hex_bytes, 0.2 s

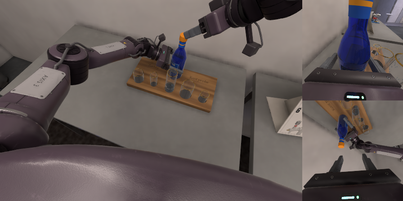R 135 259 392, -40 71 58, -80 4 -60, 60. L 150 517 504, 92 33 -19, -20 0 -98, 95. Base. Head 10 60. Camera 615, 0 87 50, 100 0 0

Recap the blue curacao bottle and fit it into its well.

800800800800800800742800800800800800800165800800800800800
